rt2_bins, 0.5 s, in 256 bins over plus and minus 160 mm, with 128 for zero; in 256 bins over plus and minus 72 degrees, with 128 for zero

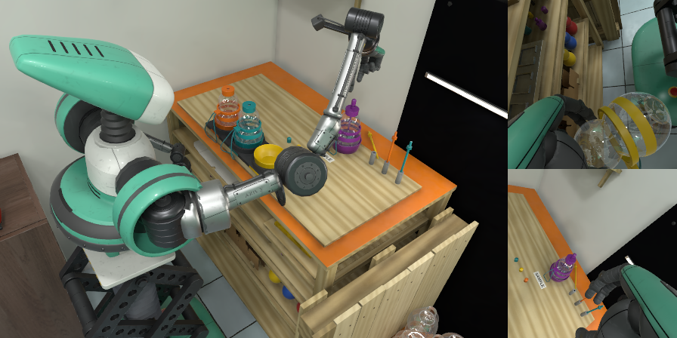R 594 -163 1310, 1 1 -100, 86 50 1, 40, tips 15 20 125, 24 74 126, 6 74 125, -10 40 66, -22 39 59. L 287 288 659, -26 30 -92, -46 80 39, 57, tips 14 -10 125, 24 -83 125, 5 -82 125, -10 -43 56, -22 -42 51. Base. Camera -162 -789 1848, 44 61 -66, 82 -57 2

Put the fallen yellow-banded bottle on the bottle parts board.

0 128 128 128 128 128 128 150 128 128 128 128 128 128 128 128 128 128 128 128 128 128 128 134 147 180 125 125 111 142 128 128 128 128 128 128 128 128 128 128 128 128 128 128 128 128 128 128
